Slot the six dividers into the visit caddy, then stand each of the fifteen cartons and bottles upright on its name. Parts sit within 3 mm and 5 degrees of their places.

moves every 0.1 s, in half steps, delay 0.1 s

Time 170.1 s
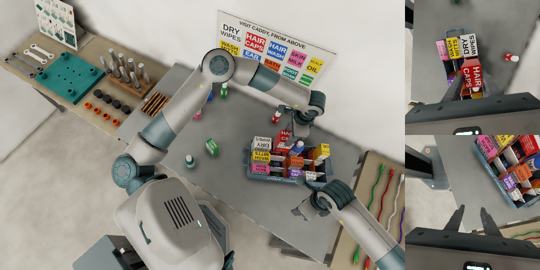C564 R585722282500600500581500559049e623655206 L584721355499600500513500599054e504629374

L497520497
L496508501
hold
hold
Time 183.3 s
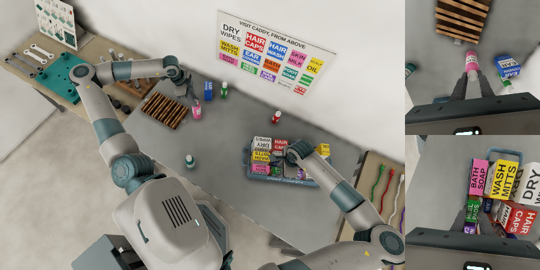C564 R580751326500600500513500599032e620676251 L482736414534594495513501599031e377666394

L500496498
L500496498500500500497
L499498498500500500500
L499498498500500500497
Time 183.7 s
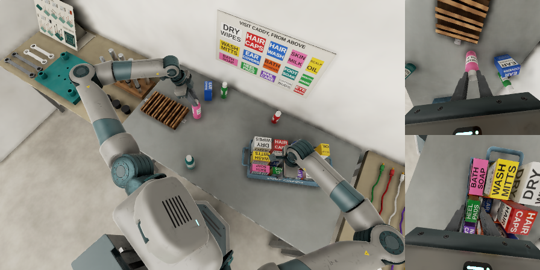C564 R581751326500600500513500599045e620676251 L482736414534594495513500599025e377666394

hold
R499494498 L501494496
R499476498 L501474496
R499452498 L505450495
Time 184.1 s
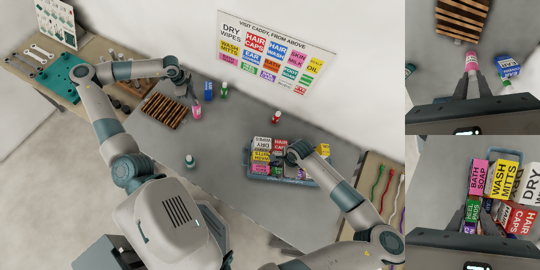C564 R580750326500600500513500599045e620675251 L482735414534594495513500599025e377666394

R501418496 L524424487e520466509
R501396488 L548414473e544454521
R505394464 L580420460e570438532
R508406434500500500497 L601438449e596432538
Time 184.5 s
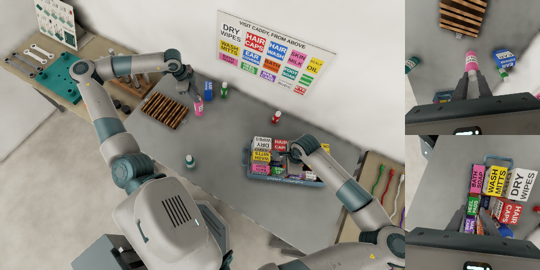C564 R580735324500600500513500599045e620666249 L489722411534594495513500599025e382659397

R510432403 L615452442
R511450383 L620456439
R510464370 L620456439
R512466371 L618458441e623436520
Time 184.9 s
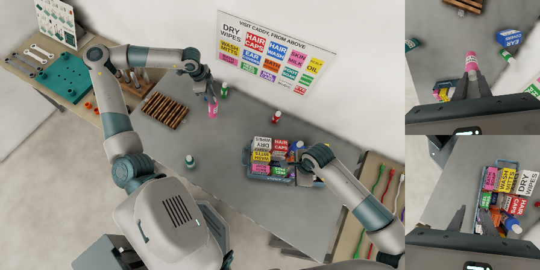C564 R583725306501600501513499599042e623661232 L509715401533594496513500599025e401647403

R510472377 L618456441e627436513
R509478391 L618458441e629440505
R507490415 L620458441e630446500
R505500439 L619458443e630452493
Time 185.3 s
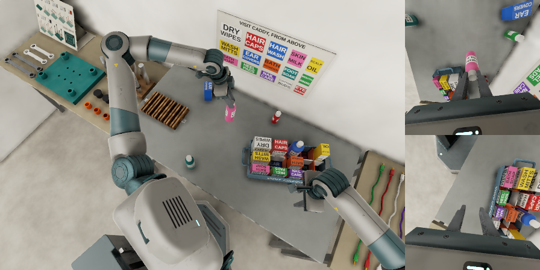C564 R584721287501600501513499599042e624660212 L530708391533594496513500599025e423637405

R503506464 L619458443e629456487
R500506477 L617458443e625458480
L617458443e627462472
L615456442e624466467
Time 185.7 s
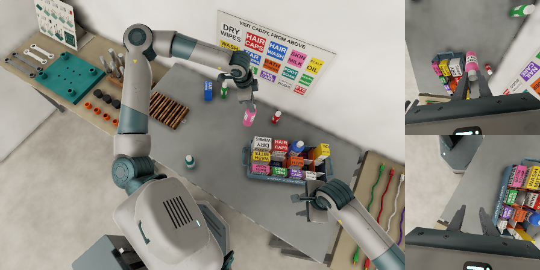C564 R585722282500600500513500599042e624661207 L551701382533594495513500599025e446629402

L617456443e623472461
L617458443e622478456
L617458443e619482452
L615458442e619486445
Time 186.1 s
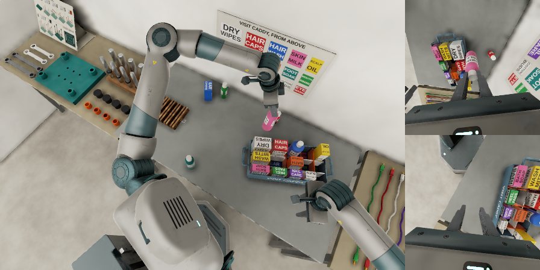C564 R585722282500600500513500599042e624661207 L573694372533594495513500599025e467624394

L615458442e618490441
L615462442e617498435
L619468443e619504429
L619478443
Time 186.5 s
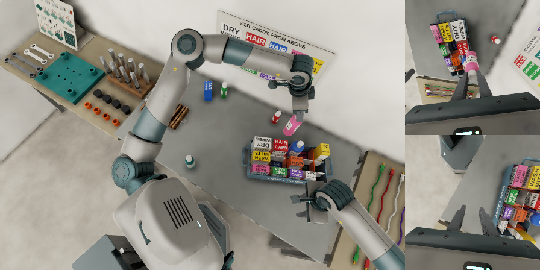C564 R585722282500600500513500599042e624661207 L594688362533594495513500599025e487622383

L617496443
L611520445
L587558458
L561590470
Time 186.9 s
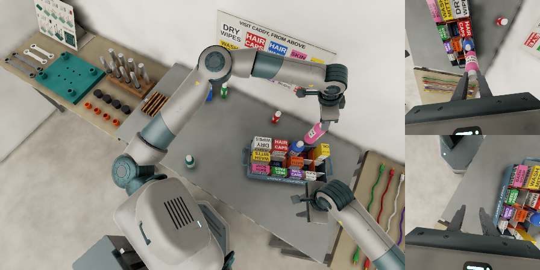C564 R585722282500600500513500599042e624661207 L614691352533594495513500599025e507628370

L533610485
L516612494
L504590499
L499564498
